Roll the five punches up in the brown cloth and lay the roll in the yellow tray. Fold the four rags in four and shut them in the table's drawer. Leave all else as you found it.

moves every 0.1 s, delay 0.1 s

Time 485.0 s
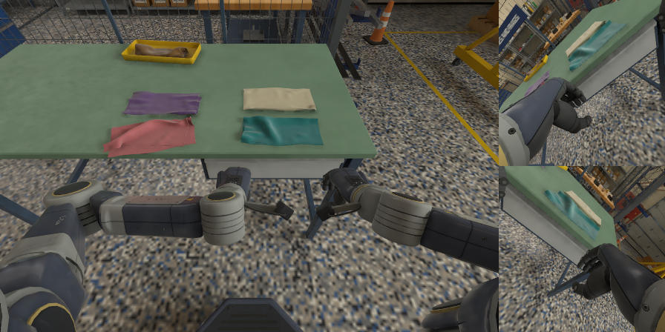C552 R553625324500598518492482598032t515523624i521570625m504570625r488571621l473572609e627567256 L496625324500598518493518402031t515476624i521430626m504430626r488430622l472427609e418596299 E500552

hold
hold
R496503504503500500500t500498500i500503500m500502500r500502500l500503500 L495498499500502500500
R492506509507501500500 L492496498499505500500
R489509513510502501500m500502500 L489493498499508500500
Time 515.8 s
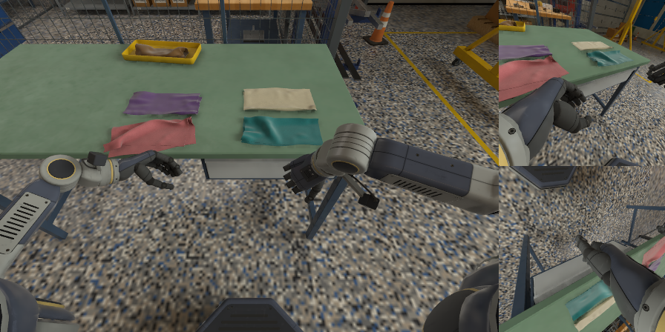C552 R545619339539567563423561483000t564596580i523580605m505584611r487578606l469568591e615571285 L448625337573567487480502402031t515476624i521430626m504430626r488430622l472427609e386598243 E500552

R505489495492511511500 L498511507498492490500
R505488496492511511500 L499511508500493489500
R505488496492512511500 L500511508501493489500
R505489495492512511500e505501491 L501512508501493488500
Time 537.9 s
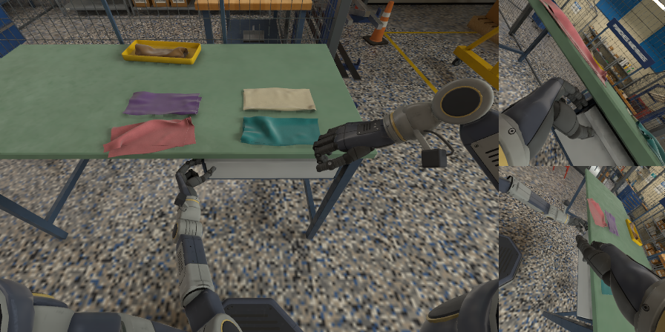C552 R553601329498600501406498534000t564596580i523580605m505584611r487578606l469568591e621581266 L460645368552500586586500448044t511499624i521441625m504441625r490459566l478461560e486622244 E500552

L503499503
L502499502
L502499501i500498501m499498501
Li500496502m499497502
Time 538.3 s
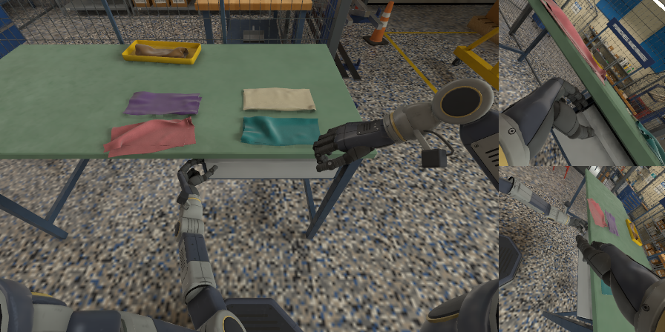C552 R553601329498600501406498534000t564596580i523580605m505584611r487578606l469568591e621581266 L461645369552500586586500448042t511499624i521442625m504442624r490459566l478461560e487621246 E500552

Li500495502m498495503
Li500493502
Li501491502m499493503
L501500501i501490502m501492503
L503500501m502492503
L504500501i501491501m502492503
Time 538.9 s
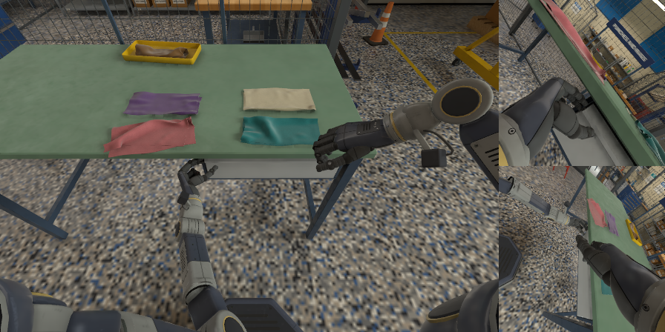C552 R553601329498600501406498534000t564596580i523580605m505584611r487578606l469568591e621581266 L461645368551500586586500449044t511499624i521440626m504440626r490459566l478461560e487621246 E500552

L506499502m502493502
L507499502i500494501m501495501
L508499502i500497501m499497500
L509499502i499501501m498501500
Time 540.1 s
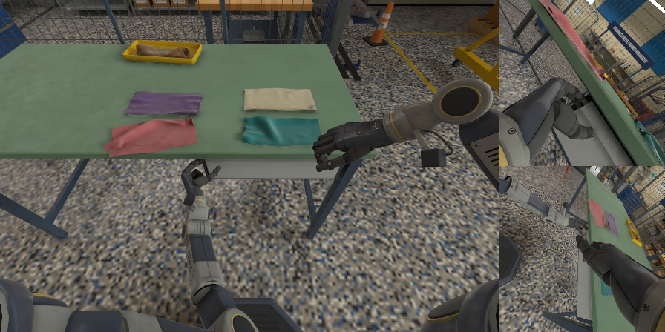C552 R553601329498600501406498534000t564596580i523580605m505584611r487578606l469568591e622581266 L464645368549500587587501451049t511499624i522437626m503434628r490459566l478461560e493618246 E500552

Li498505498
L518501504i497509497
Li497512496
Li498510497
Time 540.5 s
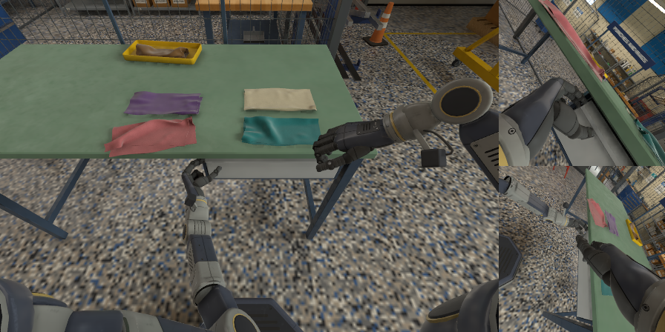C552 R553601329498600501406498534000t564596580i523580605m505584611r487578606l469568591e622581266 L465645368548501588588501452049t511500624i520437626m503433628r490459566l478461560e493617246 E500552

L519501503i500509498
L519501502i502508499
L520501501i502507499
L520501501i502509498
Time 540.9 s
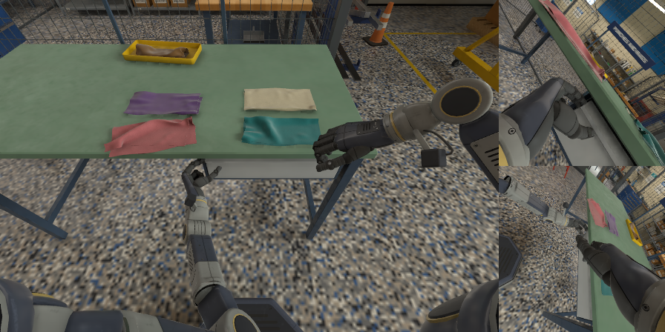C552 R553601329498600501406498534000t564596580i523580605m505584611r487578606l469568591e622581266 L465645367548500588588501452050t511500624i521437626m503432628r490459566l478461560e494617246 E500552

L521500500i501511497m500512497
L521500499i500512497m500512497
L521499499m500512497
L521499499m500512497
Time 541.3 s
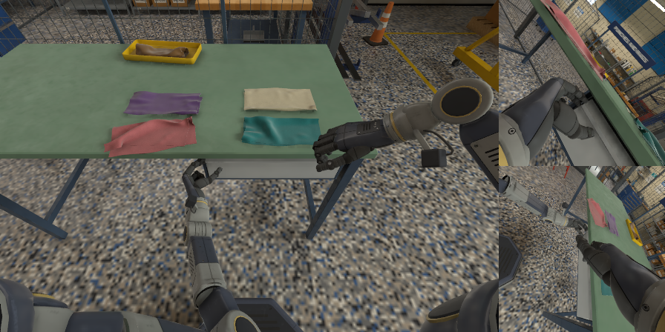C552 R553601329498600501406498534000t564596580i523580605m505584611r487578606l469568591e622581266 L465645366548501588588500452053t511500624i523434627m502429630r490459566l478461560e494617245 E500552

L521499499m500512498
L521499499m500512498
Lm500512498
Lm500512498
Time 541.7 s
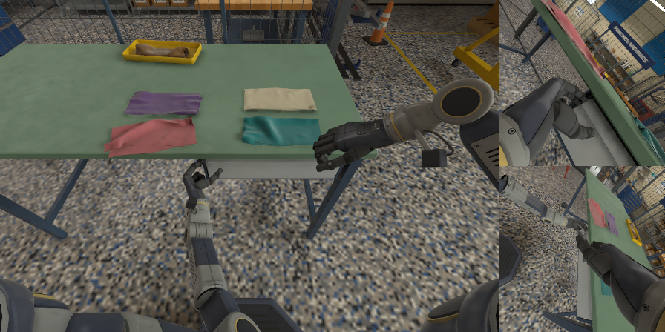C552 R553601329498600501406498534000t564596580i523580605m505584611r487578606l469568591e622581266 L466645365548501588588500452056t511500624i524431628m501426631r490459566l478461560e495616244 E500552

Lm500512498
L519499501m500511498
hold
L519499500m500511498
Lm500511499
L520499499m500511499
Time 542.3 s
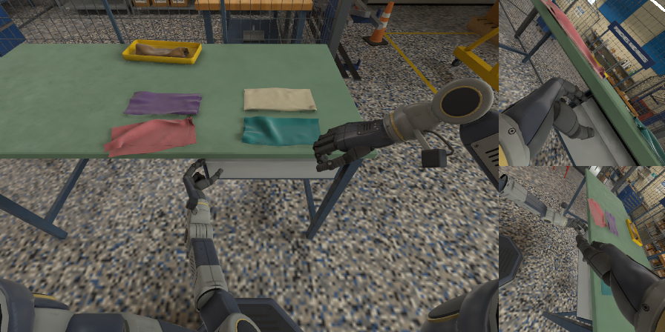C552 R553601329498600501406498534000t564596580i523580605m505584611r487578606l469568591e622581266 L466645365548501588588500452057t511500624i524430628m500425632r490459566l478461560e495616244 E500552

L520499498m500511499
L520499498m500511498
L519499499m500511498
Lm501512498
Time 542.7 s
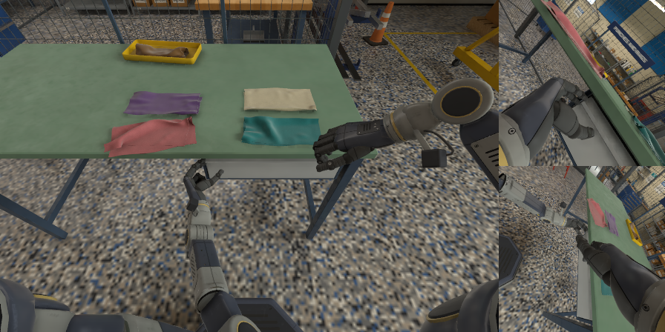C552 R553601329498600501406498534000t564596580i523580605m505584611r487578606l469568591e622581266 L467645364548500588588500452059t511500624i525430628m498422633r490459566l478461560e496616243 E500552

Lm501512499
Lm501512499
Lm501511499
Lm500511499
L514500502
L510500503
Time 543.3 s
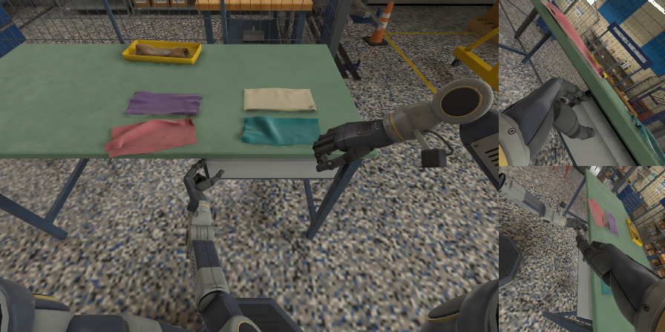C552 R553601329498600501406498534000t564596580i523580605m505584611r487578606l469568591e622581266 L467645364548500588588501452059t511500624i524430628m497422634r490459566l478461560e495616243 E500552

L506500503m500510499
L502500503e487509496
L499500502i498514496
L497499502i499510497
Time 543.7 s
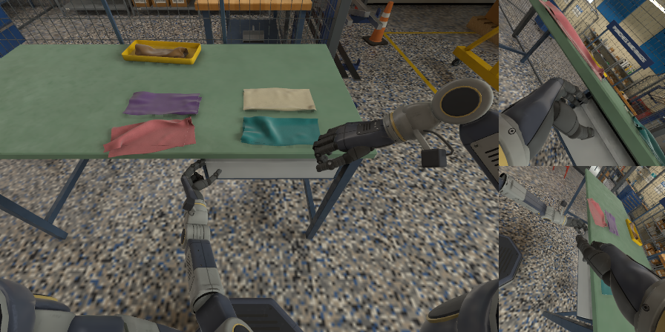C552 R553601329498600501406498534000t564596580i523580605m505584611r487578606l469568591e621581266 L464645364550500587587501450051t511500624i524438627m497429633r490459566l478461560e491619242 E500552

L494499502500499500500i500508498m500503500
L492498501500496500500i500505499
L492497500500494500500i500506498m501505499
L492497500500494500500m501505499
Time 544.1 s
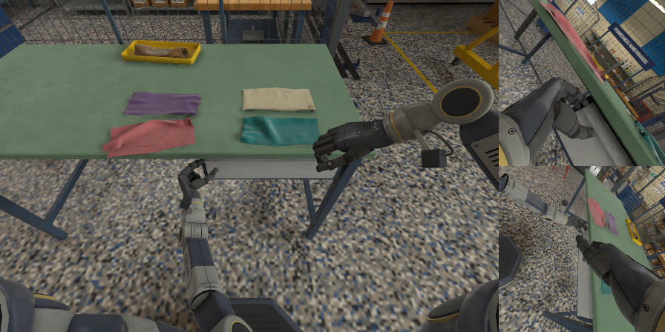C552 R553601329498600501406498534000t564596580i523580605m505584611r487578606l469568591e621581266 L460644365545500589589501455044t511499624i523447624m497434633r490459566l478461560e492617244 E500552

L495498500500496500500
hold
L499500499
hold
hold
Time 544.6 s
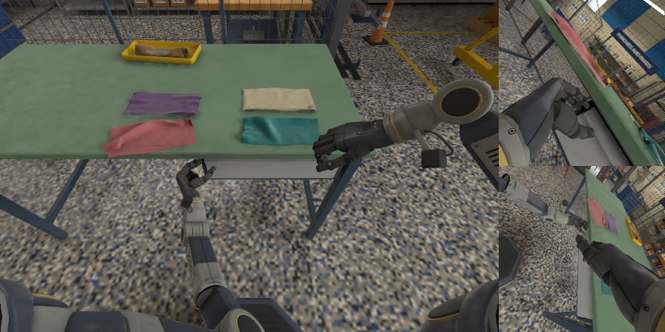C552 R553601329498600501406498534000t564596580i523580605m505584611r487578606l469568591e621581266 L460644365543501590590501457042t511499624i523449623m498437632r490459566l478461560e494616246 E500552

hold
Lt498505501
Lt498506500
Lt498508499
Lt499507498
hold
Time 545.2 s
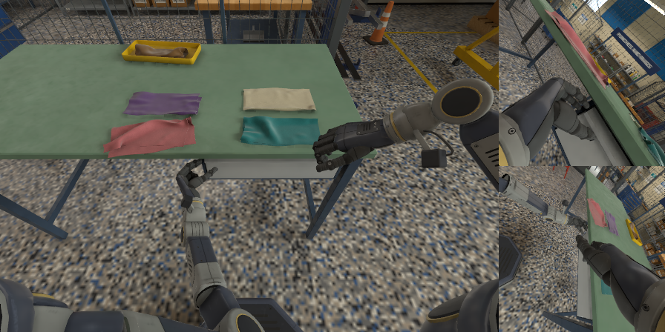C552 R553601329498600501406498534000t564596580i523580605m505584611r487578606l469568591e621581266 L460644365543501590590501457049t509507624i523449623m498437632r490459566l478461560e494616246 E500552

hold
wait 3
L500500501500499499500
L501500502
L501499502501499500500
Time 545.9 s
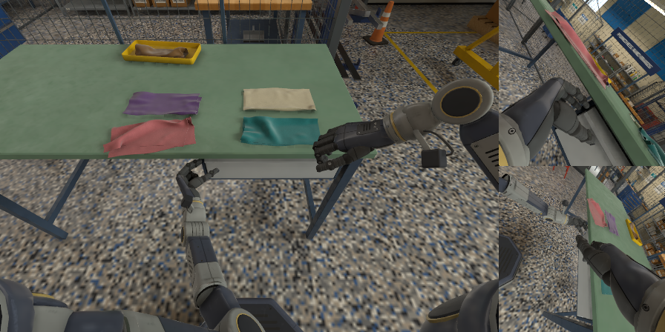C552 R553601329498600501406498534000t564596580i523580605m505584611r487578606l469568591e621581266 L460644366542500591591500458053t509511623i523449623m498437632r490459566l478461560e495615247 E500552

L501499502501498500500
L502499503500498500500m500502500
L502499503m501503500
Lm501503500
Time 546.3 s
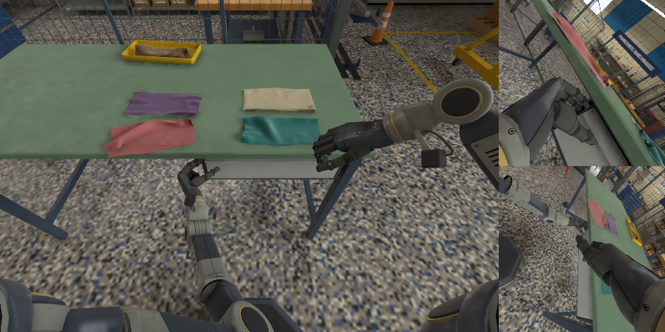C552 R553601329498600501406498534000t564596580i523580605m505584611r487578606l469568591e621581266 L460644367540500592592500460051t509511623i523449623m499441631r490459566l478461560e497614249 E500552

Lm501503499
Lm501504499
Lm501504499
L500499500m501504499
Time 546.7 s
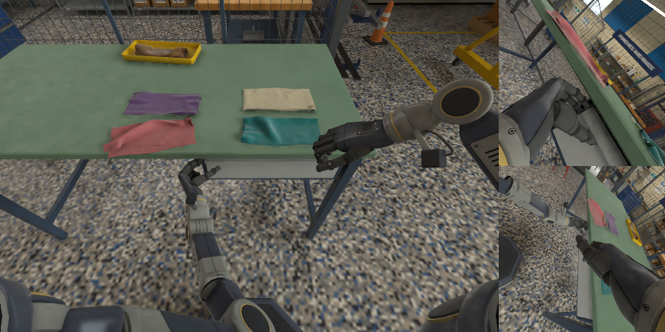C552 R553601329498600501406498534000t564596580i523580605m505584611r487578606l469568591e621581266 L461644367540500592592500460048t509511623i523449623m500446630r490460566l478461560e497614249 E500552

Lm501504499
L501500501m501505499
L502500502m501506498e499501502
L503499503e498502500
L504499503500500500500m501505498e497503500
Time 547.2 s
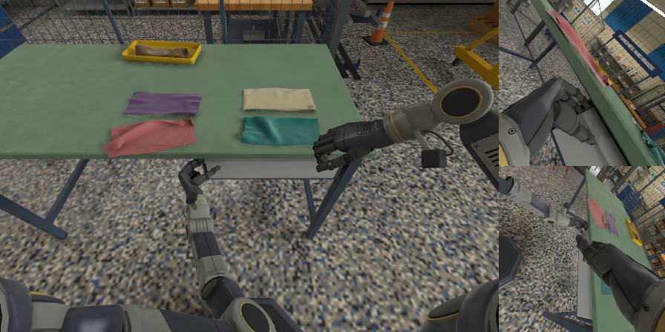C552 R553601329498600501406498534000t564596580i523580605m505584611r487578606l469568591e621581266 L460644368539500592592500461047t509511623i523449623m501449630r490460566l478461560e497614249 E500552

L504499503e497502500
Le498501501
L505499502m501503499
hold
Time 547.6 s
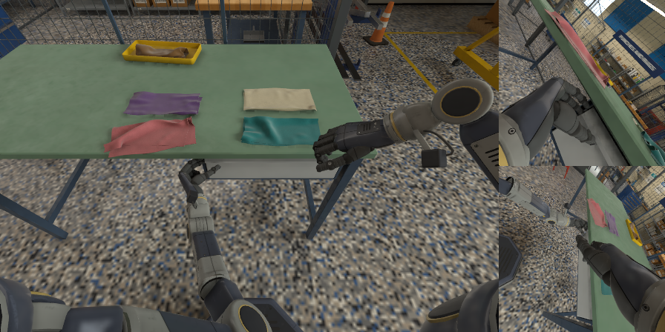C552 R553601329498600501406498534000t564596580i523580605m505584611r487578606l469568591e621581266 L460644369539501592592501461046t509511623i523449623m501450629r490460566l478461560e496615249 E500552

hold
Li497510495
Li497508496
Li498506496
Li499502498
Li500502498
Li500503497
hold
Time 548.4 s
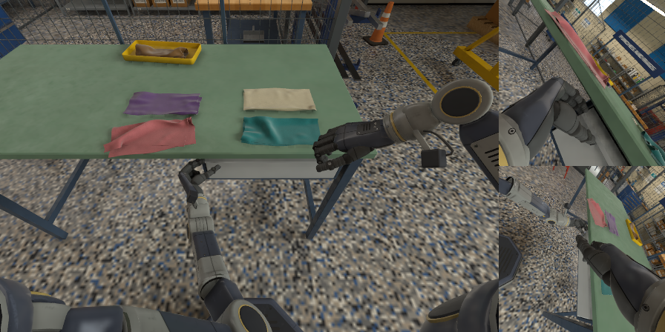C552 R553601329498600501406498534000t564596580i523580605m505584611r487578606l469568591e621581266 L460644369538501592592501462042t509511623i520458618m501450629r490460566l478461560e496615249 E500552

Li499503497
Li499502498
hold
hold
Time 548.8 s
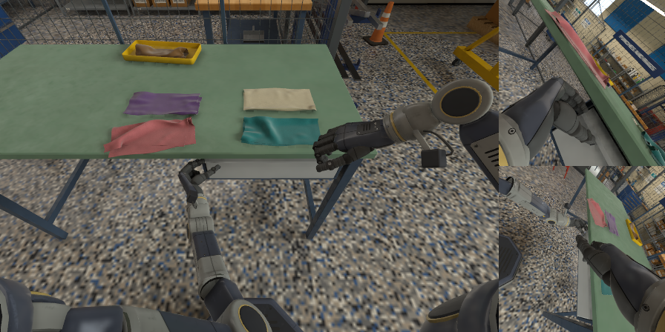C552 R553601329498600501406498534000t564596580i523580605m505584611r487578606l469568591e621581266 L460644369538501592592501462041t509511623i519458616m501451629r490460566l478461560e496615249 E500552

hold
L505498501
L504497501
L503496501
Li501502499
L504496500i501501499
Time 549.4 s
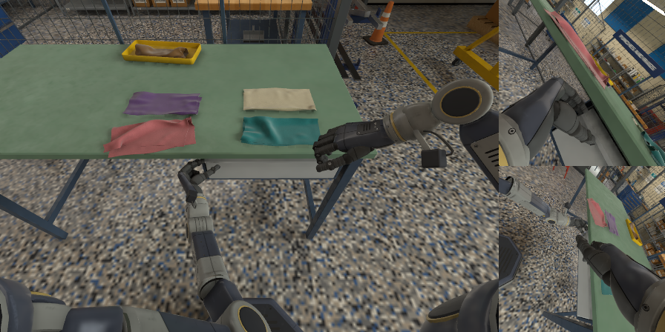C552 R553601329498600501406498534000t564596580i523580605m505584611r487578606l469568591e621581266 L460644369539501592592501461041t509511623i520460615m501451629r490460566l478461560e496615248 E500552

L505497501i500501499
hold
hold
hold
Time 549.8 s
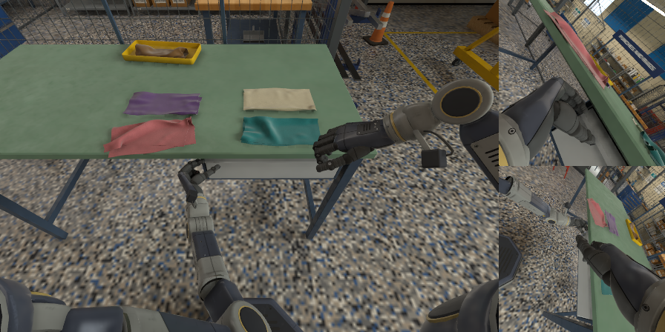C552 R553601329498600501406498534000t564596580i523580605m505584611r487578606l469568591e621581266 L460644369539501592592501461040t509511623i520461614m501450629r490460566l478461560e496615248 E500552

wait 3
L506498501
L506498501501502499500
L507498501501503499500
L508498501501503500500
L509498501501504500500
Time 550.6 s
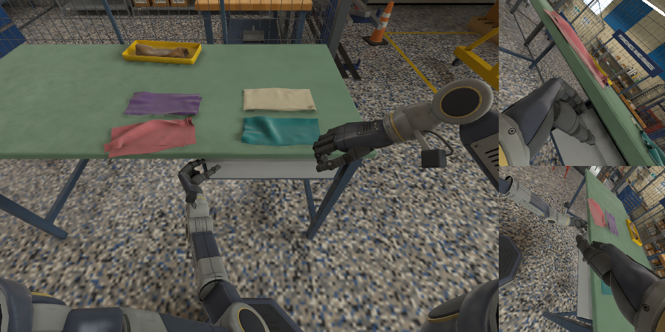C552 R553601329498600501406498534000t564596580i523580605m505584611r487578606l469568591e621581266 L461643368540501592592501460042t509511623i520461614m501448630r490460566l478461560e495615248 E500552

L510498501500504499500
L511498501500504499500
L512499501501504499500m502507497
L513499501501505499500m502509497
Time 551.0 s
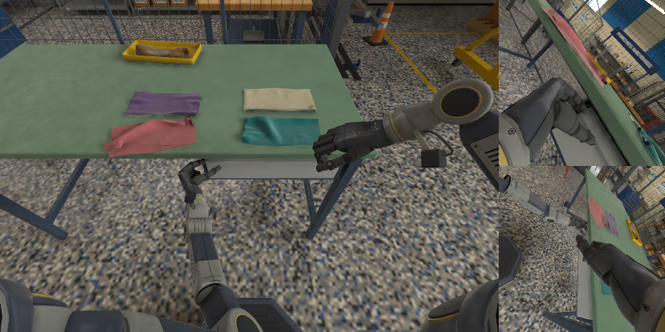C552 R553601329498600501406498534000t564596580i523580605m505584611r487578606l469568591e621581266 L462643368543500590590500457044t509511623i520461614m500444631r490460566l478461560e494617246 E500552

L514499502
L515499502500505500500
L517499502500506499500m503511497
L518500502501506499500
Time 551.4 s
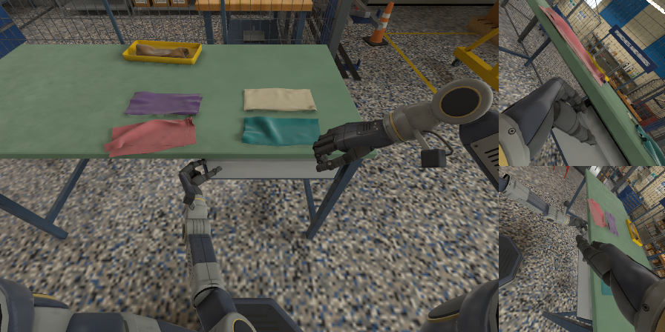C552 R553601329498600501406498534000t564596580i523580605m505584611r487578606l469568591e622581266 L463643367546501589589501454045t509511623i520461614m499441633r490460566l478461560e492618244 E500552

L519500503501506499500
L519500503500506499500
L521500503500506499500m503514495
L522500504501507498500
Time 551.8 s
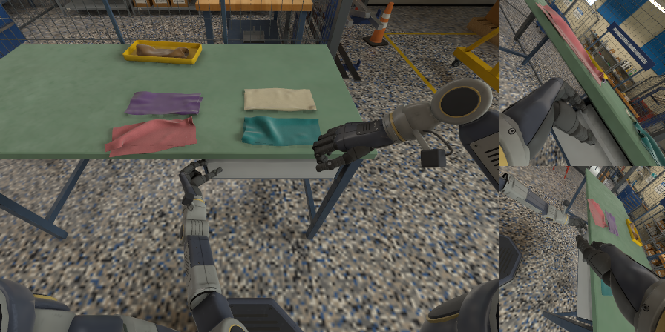C552 R553601329498600501406498534000t564596580i523580605m505584611r487578606l469568591e622581266 L464643367549501587587501451047t509511623i520461614m499437634r490460566l478461560e491620243 E500552

L523500504501507498500
L524500504500507499500
L525500504500508499500
L525501504500508498500
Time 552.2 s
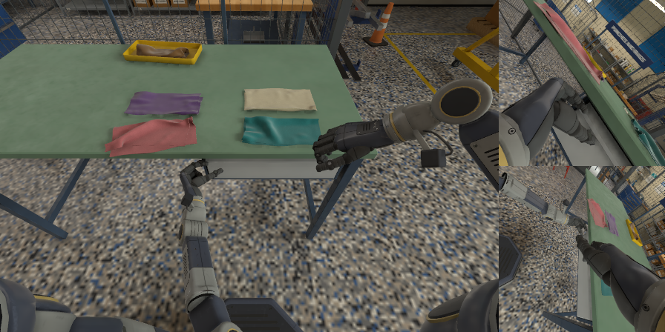C551 R553601329498600501406498534000t564596580i523580605m505584611r487578606l469568591e622581267 L464643366551501586586502449049t509511623i520461614m498433634r490460566l478461560e489621241 E500552

L526501505500508498500
L526501505
L527501505501507498500
hold
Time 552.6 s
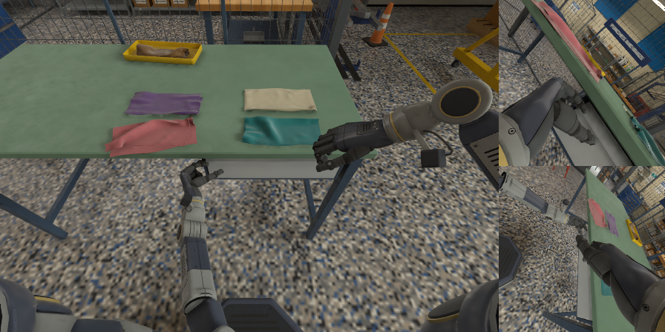C551 R553601329498600501406498534000t564596580i523580605m505584611r487578606l469568591e622581267 L465643366552501585585502448050t509511623i520461614m497431635r490460566l478461560e488621241 E500552

hold
L526501507500507498500
hold
hold
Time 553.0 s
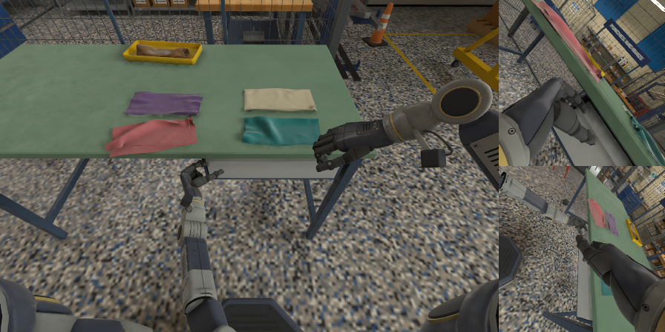C551 R553601329498600501406498534000t564596580i523580605m505584611r487578606l469568591e622581267 L465643366552502585585502448050t509511623i520461614m497431635r490460566l478461560e488621241 E500552

L526501506
L526501505500508497500
L525501504500509497500
L525501504501510498500
L524501503e484508496
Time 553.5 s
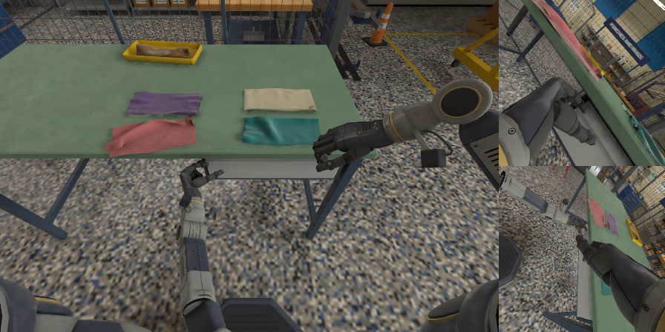C551 R553601329498600501406498534000t564596580i523580605m505584611r487578606l469568591e622581267 L465643365554502584584502446051t509511623i520461614m497429635r490460566l478461560e485623239 E500552

L524501502500509498500e485508495
L524501502500509497500e487507496
L523501501500509497500
L523501501500509498500
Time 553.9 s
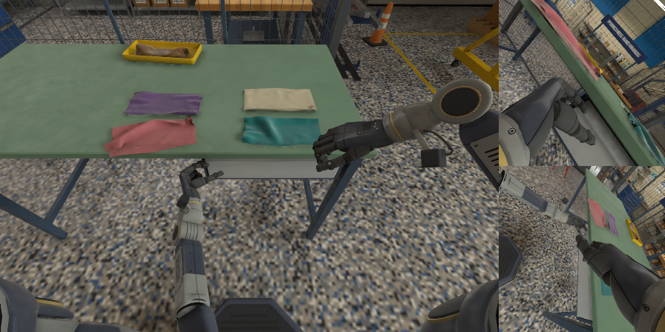C552 R553601329498600501406498534000t564596580i523580605m505584611r487578606l469568591e622581266 L465642364557501582582502443052t509511623i520461614m497426636r490460566l478461560e482624237 E500552

L522501501500509498500
L522501500
L522501500500508498500
L521501501
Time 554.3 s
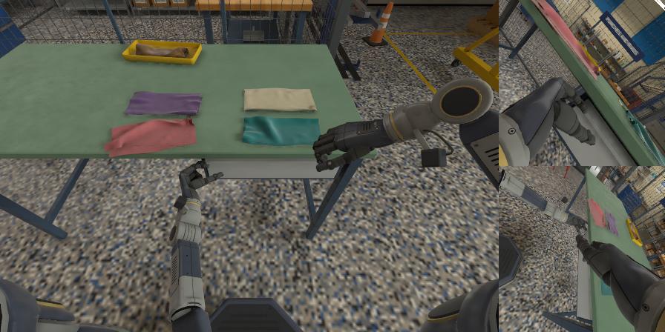C552 R553601329498600501406498534000t564596580i523580605m505584611r487578606l469568591e622581266 L466643363560501580580502440054t509511623i520461614m496423636r490460566l478461560e480625236 E500552

hold
hold
L520501501500508497500
L519501501500510497500
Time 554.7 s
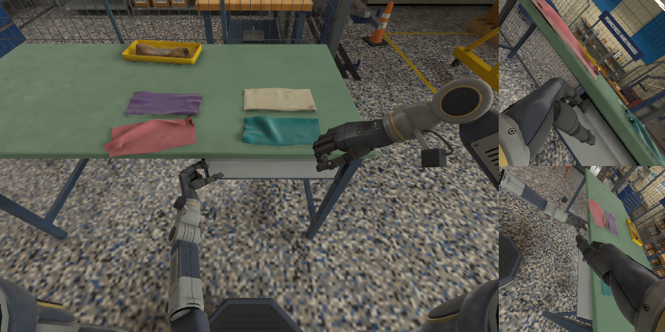C552 R553601329498600501406498534000t564596580i523580605m505584611r487578606l469568591e622581266 L466643363561501579579502439054t509511623i520461614m496423636r490460566l478461560e478626236 E500552

L519501500499512498500
L519501499499512498500
L519501499500513498500
L518502499500513498500
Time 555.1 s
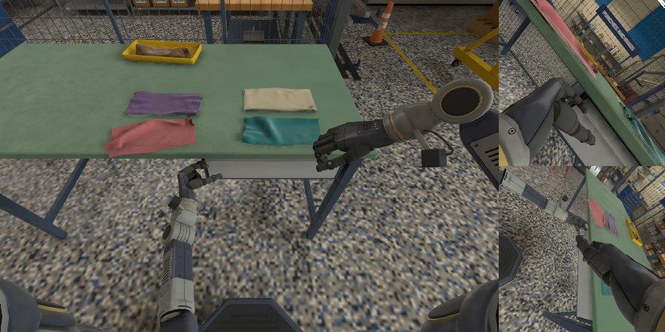C552 R553601329498600501406498534000t564596580i523580605m505584611r487578606l469568591e622581266 L465643362566501575575502434055t509511623i520461614m496421636r490460566l478461560e470628234 E500552

L518502499499513498500
L519501499499513497500
L519501498499513498500
L520501497499513498500
